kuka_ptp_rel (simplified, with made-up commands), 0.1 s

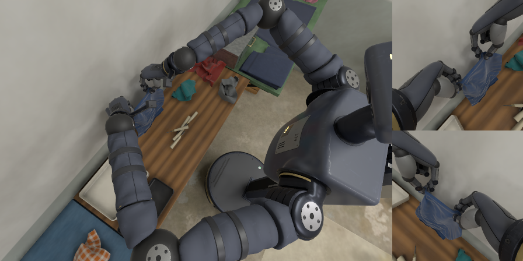R joints 109 12 -113 81 72 -43 73, 654 64 266, 9 20 -98, 96 24 14, 0, tips 16 44 122, 23 56 125, 6 55 124, -10 43 56, -22 42 51. L joints 109 47 -115 89 98 -34 21, 653 183 264, 6 -21 -98, -91 39 -14, 0, tips 17 -45 122, 24 -57 126, 5 -53 124, -10 -43 56, -22 -42 51. Torso joints 715. Base. Camera 311 347 876, 14 -35 -92, -85 -52 7

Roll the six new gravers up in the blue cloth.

R: PTP_REL {A1 1.21, A2 1.25, A3 -0.74, A4 3.48, A5 -0.96, A6 -0.35, A7 2.49}
L: PTP_REL {A1 1.15, A2 0.72, A3 -0.88, A4 3.00, A5 -1.97, A6 -0.05, A7 3.38}
L: GRIP(0.1)
SET_torso({t1 2.6})
